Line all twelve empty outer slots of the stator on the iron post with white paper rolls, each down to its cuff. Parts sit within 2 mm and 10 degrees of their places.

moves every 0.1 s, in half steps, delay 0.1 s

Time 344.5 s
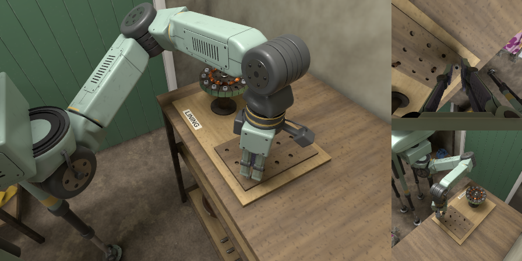C547 R524608322500600500456500410018e466561390

R499506501
hold
hold
hold
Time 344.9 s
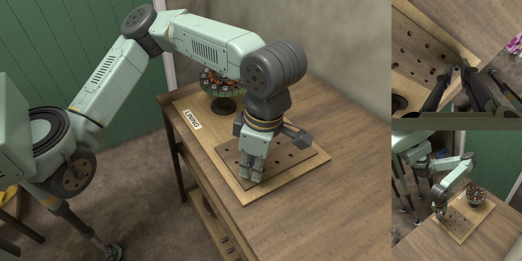C547 R524609322500600500456500410018e466562391

hold
hold
R500510500
R500518500500500500490
R500516500
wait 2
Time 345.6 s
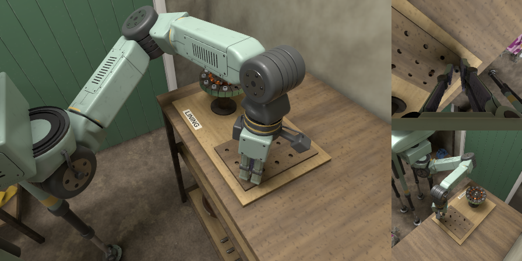C547 R524611322500600500456500410012e466563391

hold
hold
R500500500500500500497
R500500500500500500497
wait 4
R500488500
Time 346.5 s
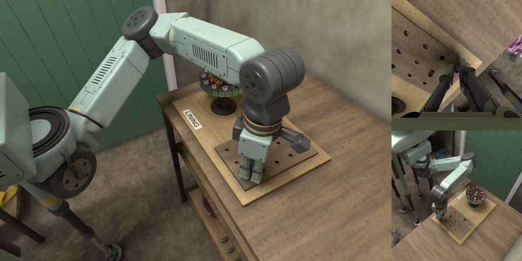C547 R523611322500600500456500410010e466563391

R501474501
R500458508
R498444521
R498432544
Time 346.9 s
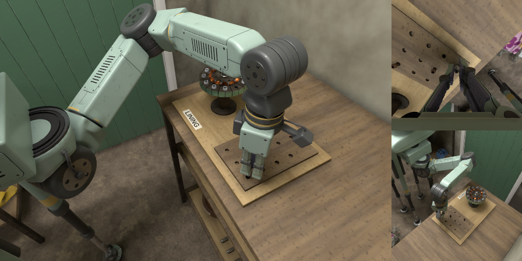C547 R523605324500600500456500410010e464560391

R497428562
R497432576
R497440582
R497446588
